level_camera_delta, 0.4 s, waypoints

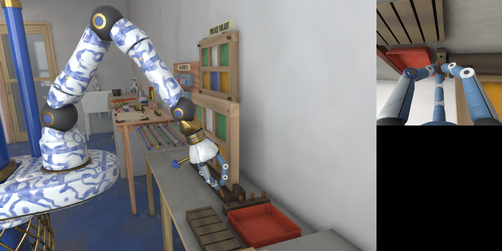R 75 355 734, 38 93 -2, 30 -10 95, 8, tips 0 -11 146, 11 6 146, -10 6 146. Base. Camera 1263, -1 22 97, 100 4 0

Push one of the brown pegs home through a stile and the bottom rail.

R496505507484476478492t500514492i484491490m518490488 B500500500
